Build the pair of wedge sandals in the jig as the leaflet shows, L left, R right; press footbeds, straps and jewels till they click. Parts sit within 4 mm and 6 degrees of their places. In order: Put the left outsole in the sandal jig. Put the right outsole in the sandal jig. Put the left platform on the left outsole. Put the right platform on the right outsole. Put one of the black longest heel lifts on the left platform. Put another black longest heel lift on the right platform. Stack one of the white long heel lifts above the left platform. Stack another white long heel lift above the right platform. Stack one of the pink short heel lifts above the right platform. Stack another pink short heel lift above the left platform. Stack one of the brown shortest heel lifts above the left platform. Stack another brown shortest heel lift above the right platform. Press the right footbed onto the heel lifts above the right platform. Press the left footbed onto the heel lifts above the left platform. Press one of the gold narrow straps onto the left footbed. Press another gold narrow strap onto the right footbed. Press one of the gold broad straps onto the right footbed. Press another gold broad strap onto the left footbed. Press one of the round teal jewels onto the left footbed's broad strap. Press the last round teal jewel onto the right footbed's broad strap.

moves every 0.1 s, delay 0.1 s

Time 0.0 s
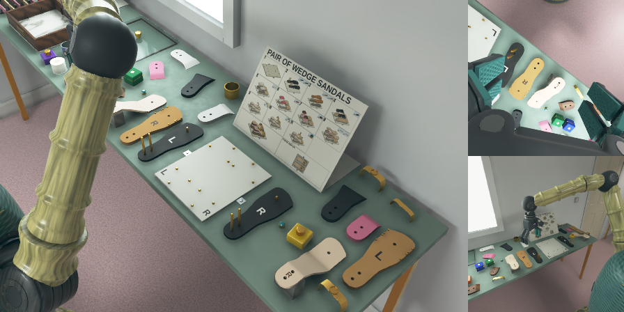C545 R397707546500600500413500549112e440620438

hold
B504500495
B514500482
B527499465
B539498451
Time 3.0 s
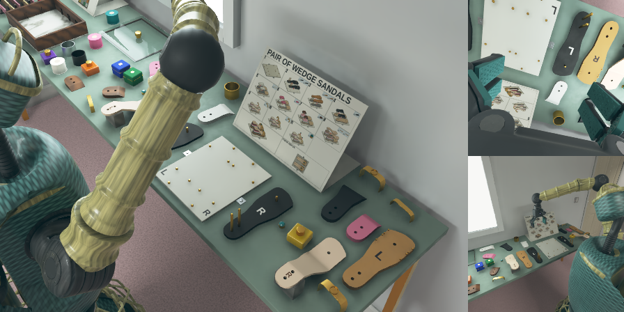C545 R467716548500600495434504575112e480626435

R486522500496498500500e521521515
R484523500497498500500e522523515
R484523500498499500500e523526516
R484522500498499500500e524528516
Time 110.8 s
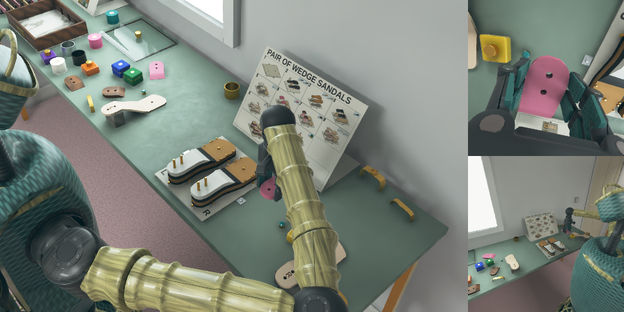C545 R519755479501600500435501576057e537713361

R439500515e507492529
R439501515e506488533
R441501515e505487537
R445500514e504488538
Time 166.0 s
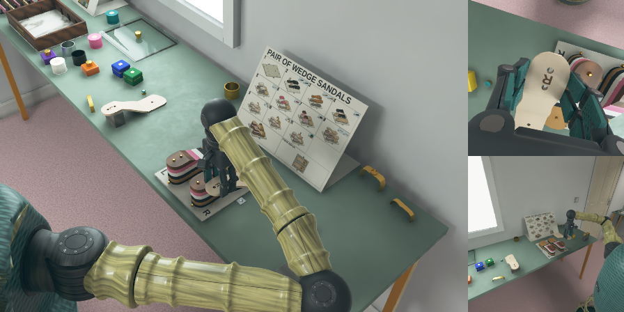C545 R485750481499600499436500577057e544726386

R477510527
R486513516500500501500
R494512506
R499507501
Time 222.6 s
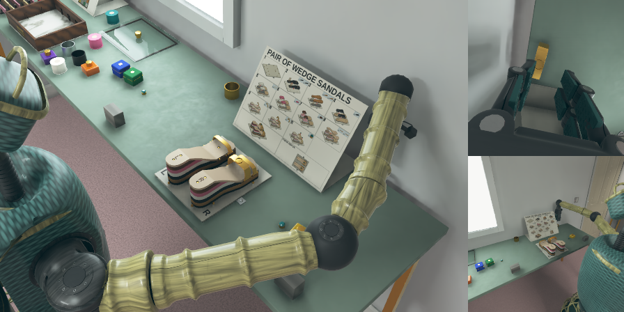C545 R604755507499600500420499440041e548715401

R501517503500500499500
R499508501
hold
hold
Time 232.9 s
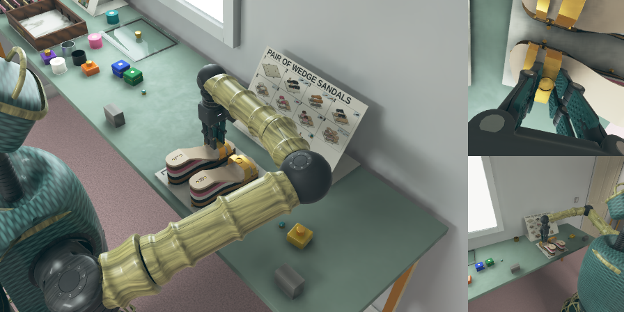C545 R483765536500600500424500436023e536694429

hold
hold
R499498501
R499494501
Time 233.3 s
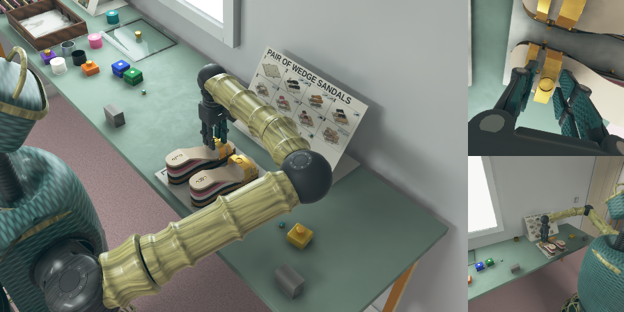C545 R483765536500600500424500436035e536694429

R499488501
R495482508e495494507
R490481518e490493517
R485487527e485494527
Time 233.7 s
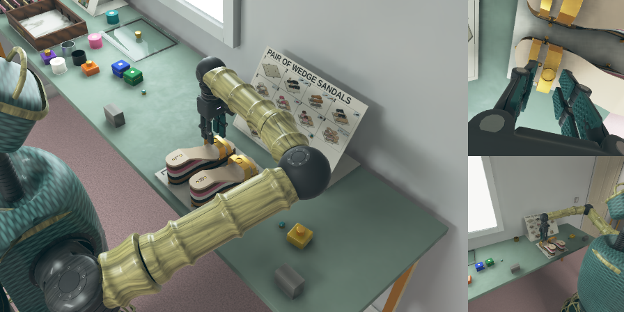C545 R481759539500600501424500436035e535692430

R482493532e483498532
R483498529e484500530
R486500523500500500500e486501525
R491502515
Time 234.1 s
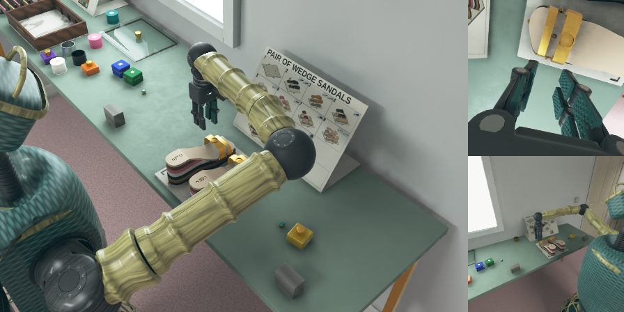C545 R475757551500600500424500436035e529690442

R495504509
R498503504
hold
hold
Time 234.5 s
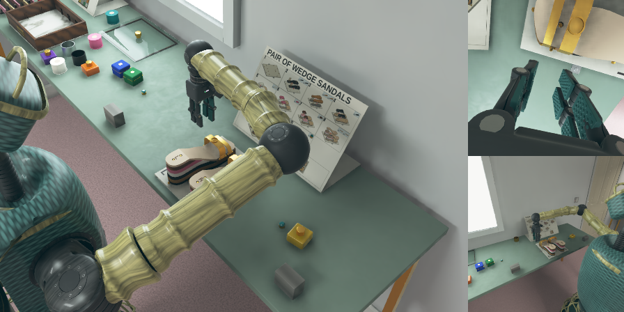C545 R473758555500600500424500435035e526691447

hold
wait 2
B500500505
B500500518
R499500501 B500500536
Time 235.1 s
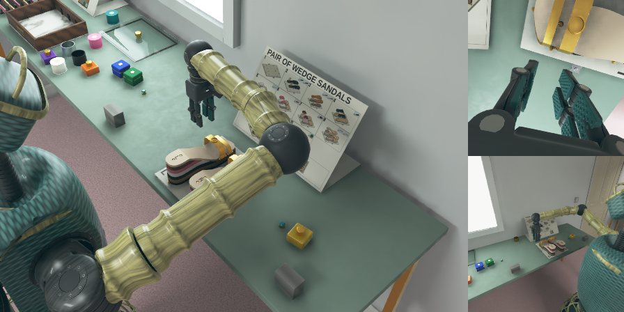C545 R471758556500600500424500435035e525691450

R498500502 B500500551
B500500557
R499500500 B500500554
B500500544
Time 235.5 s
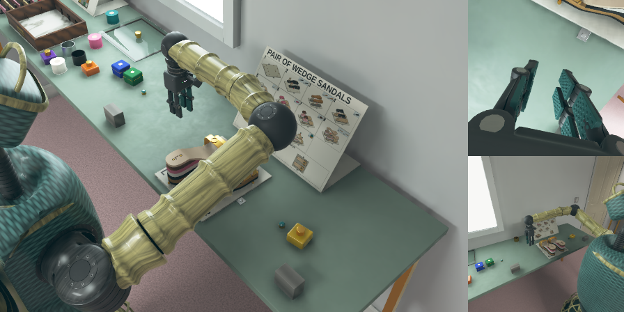C545 R448758570500600500435500424035e517691475

B500500528
hold
R502499499
hold
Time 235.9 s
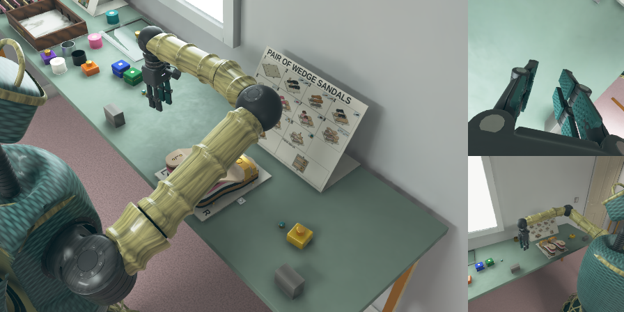C545 R437758575500600500441500420035e514691482

hold
hold
hold
R497500506
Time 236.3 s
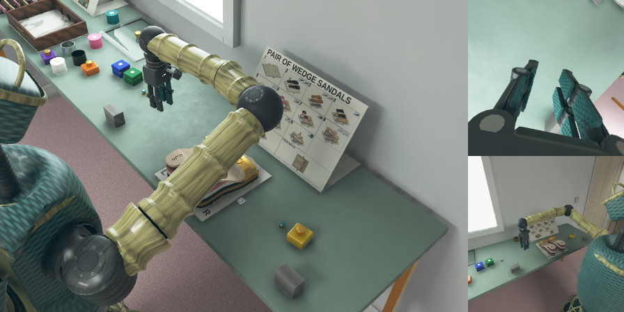C545 R437758575500600500441500420035e514691482

R492500515
R485500526e479503520
R480500537e471507527
R475500546e461508533
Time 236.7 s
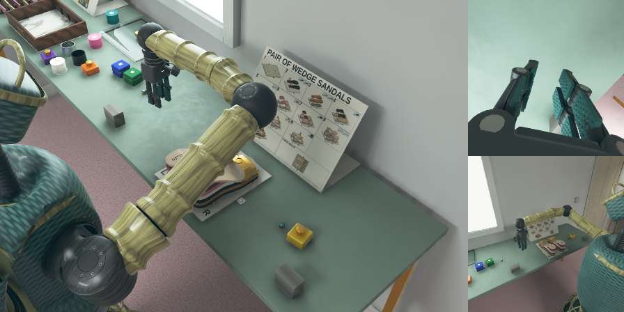C545 R434758581500600500441500420035e509691487

R472500551e454508535
R471502553e450510534
R472504552e447512533
R475509547e451515527
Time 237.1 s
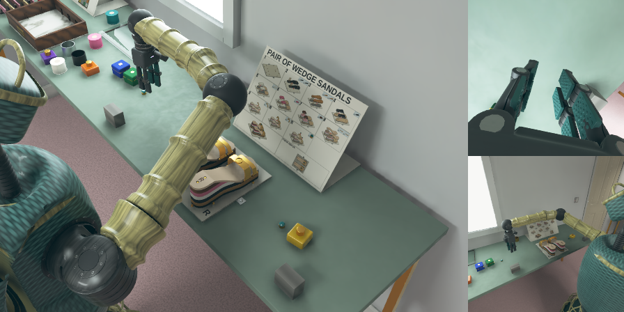C545 R423758603500600499440499420035e489695502

R479513540e456517523
R484520530
R489524521502500500500
R495521511
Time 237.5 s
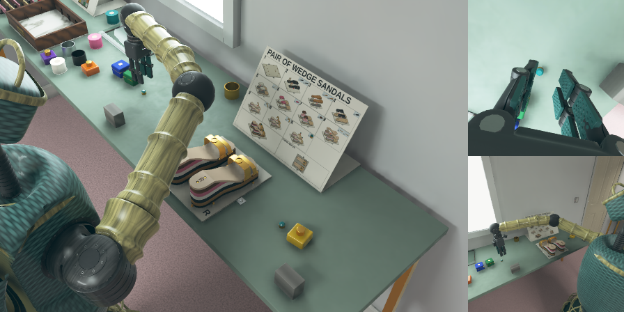C545 R414764620500600499441499420035e470703514

R499516504
R500508501
hold
hold
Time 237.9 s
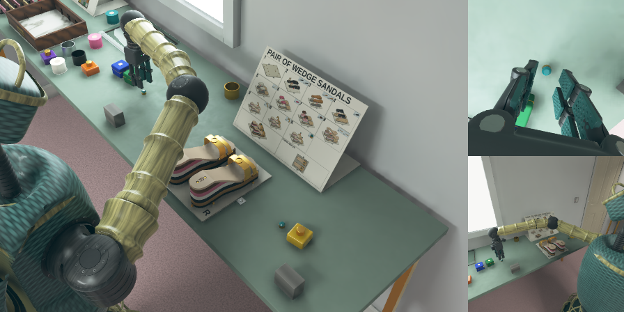C545 R412771623500600500441500420035e467707516

hold
R501506499
R502512499
R502516499e504511501
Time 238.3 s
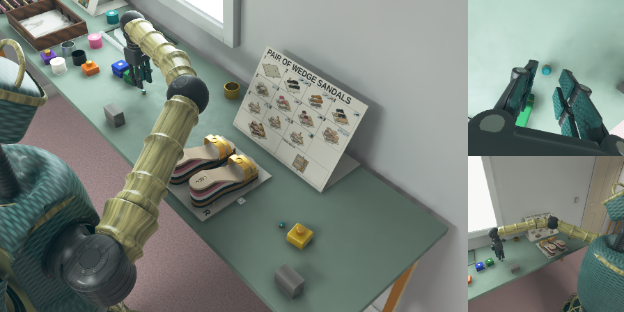C545 R412773623500600501441500420035e467707515

R501517500
R500515500
R500511500
R500508499
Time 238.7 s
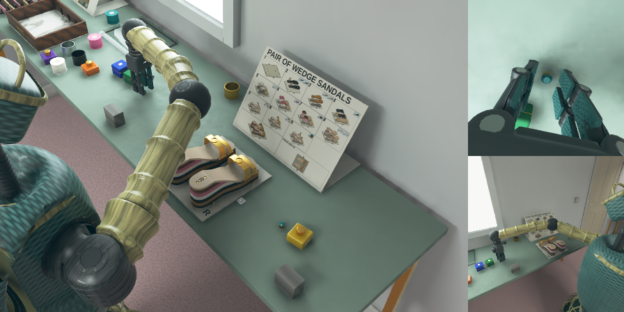C545 R413779623500600501441500420035e468711516

R500507499
R500504500
hold
hold
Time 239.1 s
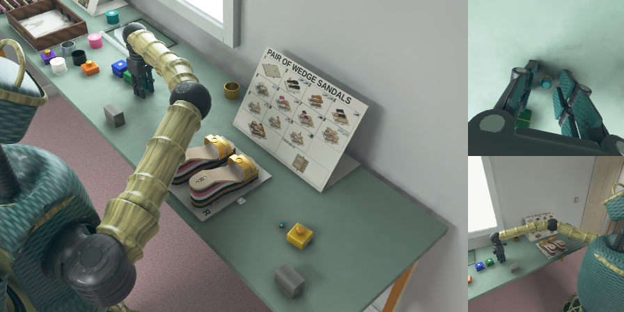C545 R413782623500600501441500420035e468712516

R500500500500500500487
hold
hold
hold
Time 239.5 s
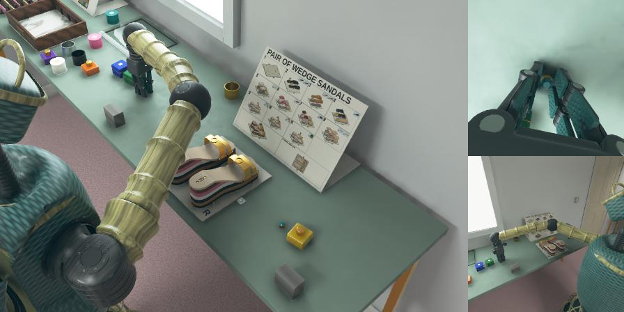C545 R413782623500600501441500420022e468712516

R499500499500500500485
hold
R500500500
hold
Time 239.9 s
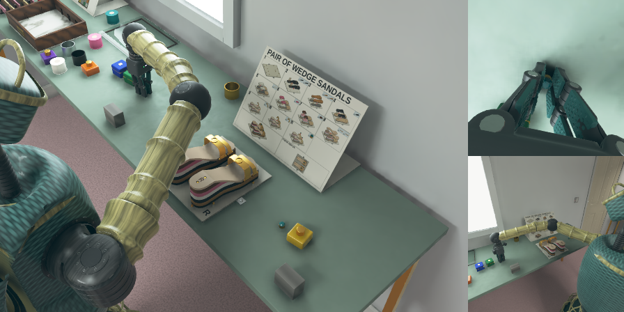C545 R413782623500600501441500420013e468712516

hold
hold
R500492500
R500483499e501492498
R503470496e506487495
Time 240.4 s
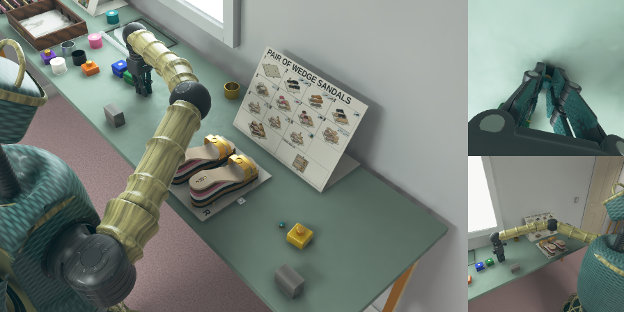C545 R413780623500600501441500420013e468710516

R508462490e512481493
R517462479
R526467467
R534476460e551480471
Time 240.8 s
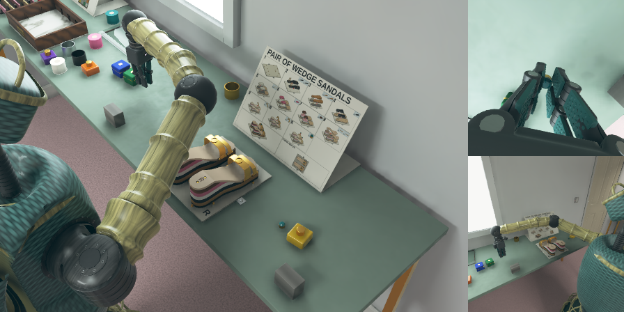C545 R416766618500600501440501420013e475703512

R537485456e553486468
R537492455e551489466
R537495455e548491465
R538498454e547494463
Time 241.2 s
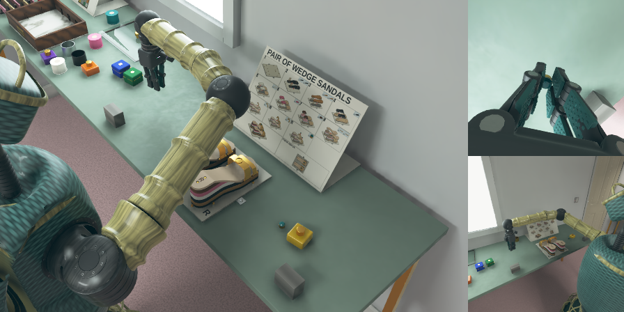C545 R431759600500600502441501420013e497695497

R538500454e544496462
R537501455e542497460
R537501455e539498459
R538501455e537499457
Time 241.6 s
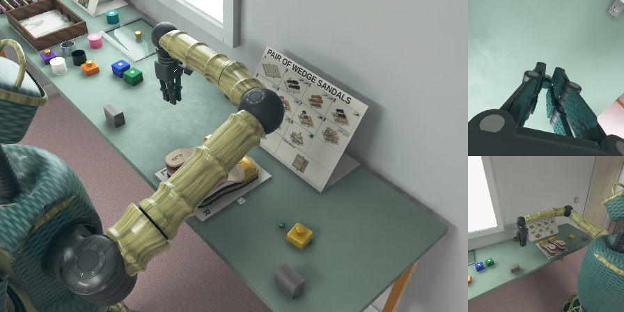C545 R447758579500600502440501420013e517692480

R538501454e536501455
R538501454e533501454
R537501455e531501452
R535501457e527501453
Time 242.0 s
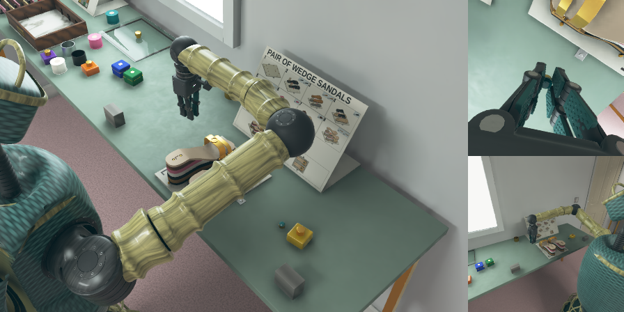C545 R466758557500600502441501420013e536692454

R533501460e523503456
R528501466e519505462
R522501473e514504470
R515503482e509504480
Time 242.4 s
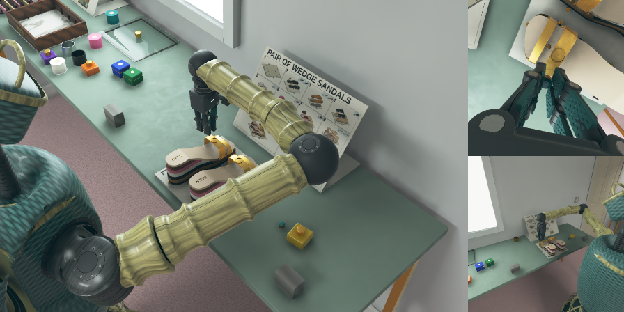C545 R479758540499600501441501420013e544694436

R508504490
R504503496
hold
hold
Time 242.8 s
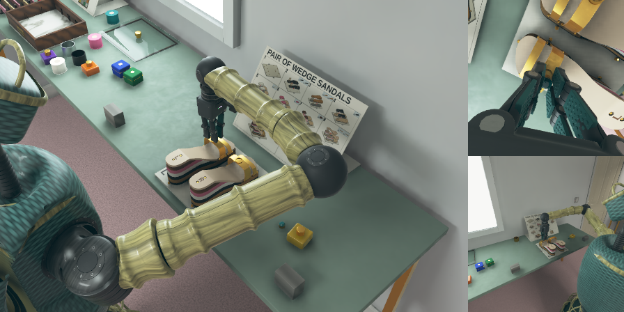C545 R482759536499600501441500420013e545695433

R499500500
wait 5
R500503501
R501505501
R501506500
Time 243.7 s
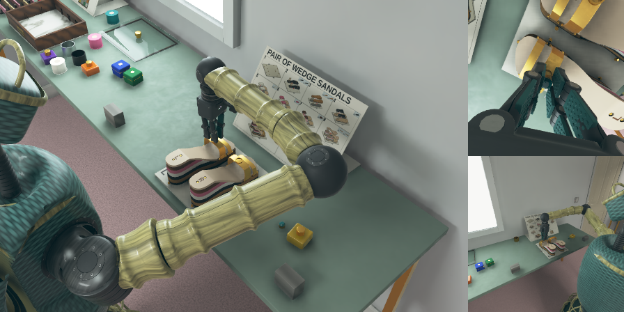C545 R482760536500600501441500420013e545695433

R501506500
hold
hold
R499502500
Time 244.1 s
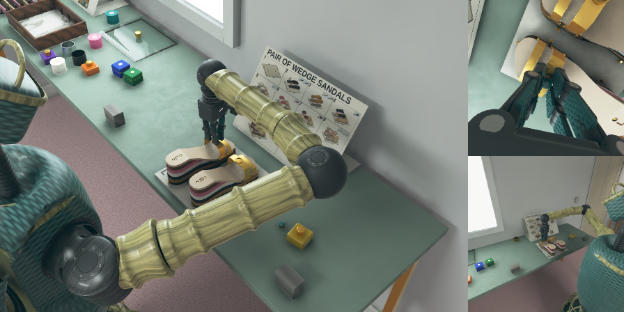C545 R482762536500600501441500420013e546696433

R499504500
R500506500
R500509500
R500511500
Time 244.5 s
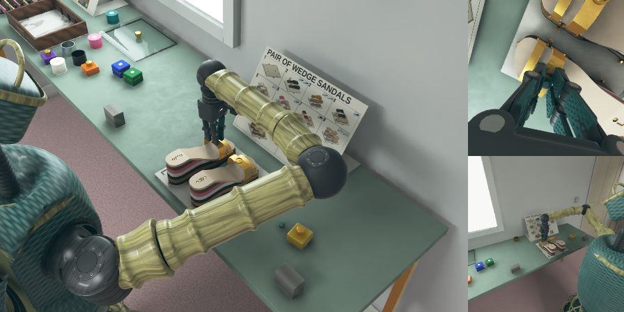C545 R482762536500600501441501420013e546695433

R500513501499500500500
hold
hold
R500516500
R500518500
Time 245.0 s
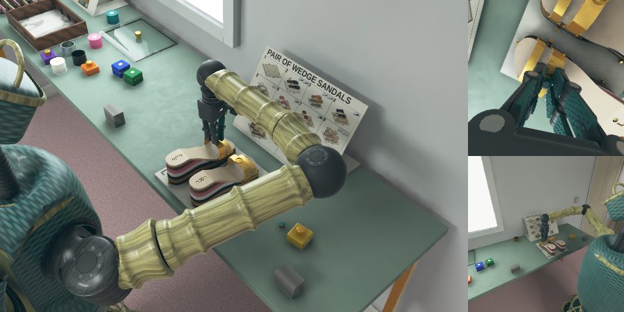C545 R482762536500600500441500420013e545695434

hold
hold
R500509501e502507501
R500502501499500500514e502504499
R500501500
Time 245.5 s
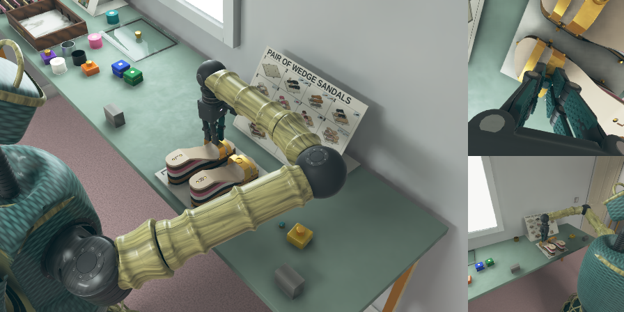C545 R482762536500600500441500420013e546696434

R499501500500500500500
R499499500
R500497500
R500491500
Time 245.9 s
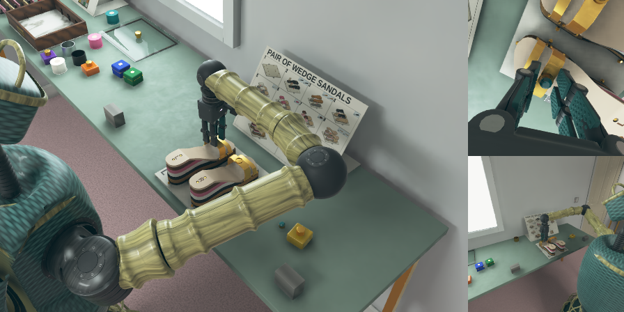C545 R482762536500600500441500420027e546696434

R502485498
R510482485
R520483471e511499464
R529490459e515506451
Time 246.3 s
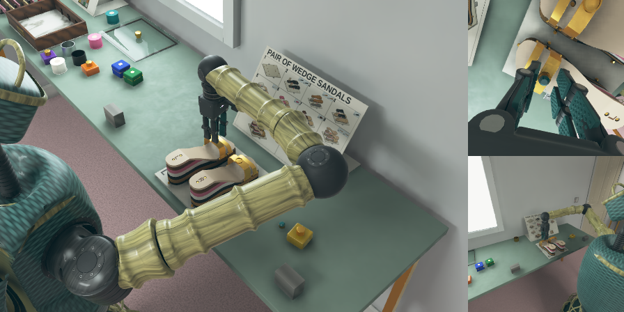C545 R485756532500600500441500420027e547693425

R535497454500500500503e515510443
R536500452e513512439
R535500452500500500504e510513439
R535500451e507514438
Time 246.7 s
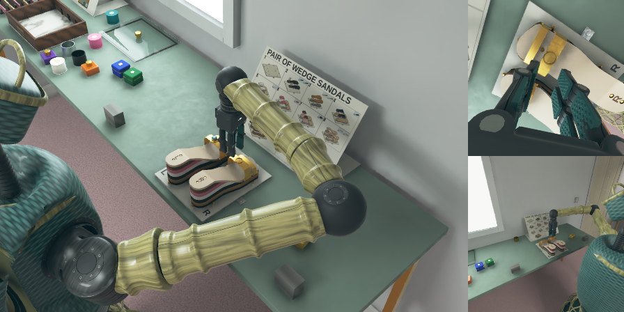C545 R498754514500600501440500420030e552697406

R536501450e503515438
R536502450e500518439
R535502452e497519442
R533505454e495521444
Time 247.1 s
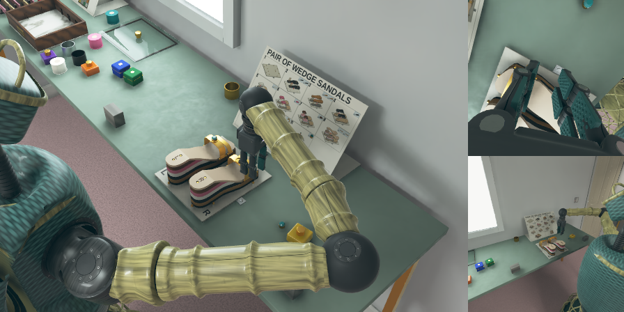C545 R514754492499600501440501420032e553704378

R530509458
R527515464
R523519469
R517524477
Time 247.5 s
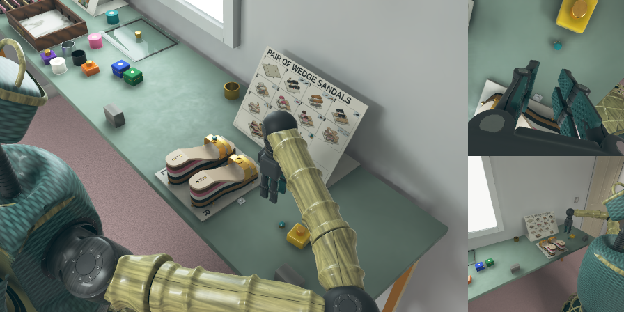C545 R528760472499600501440501420032e549715351

R511527485
R505523493
R501516498
R500507499
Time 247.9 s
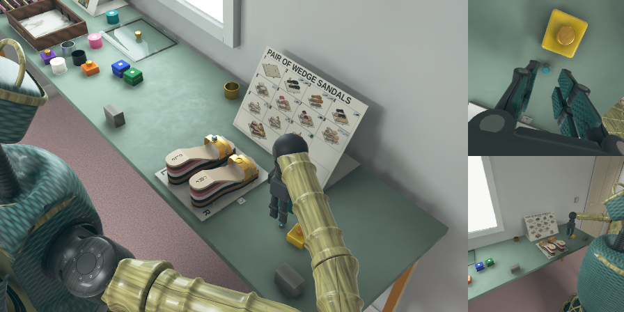C545 R532769466499600501441500420032e547719346

R499502500
hold
hold
R500505501500500499500
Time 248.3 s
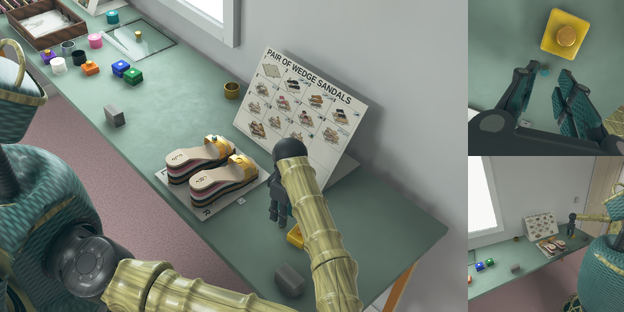C545 R532771466500600501441500420032e547719346

R501510501
R501514502
R501515502
R500513501
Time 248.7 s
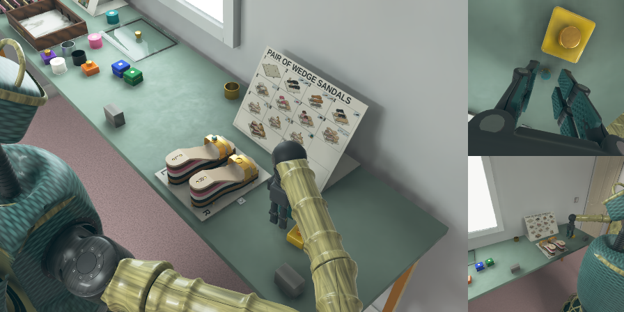C545 R533775466501600500441501420032e547720346

R499510500
R499508500
R500507500
R500504500
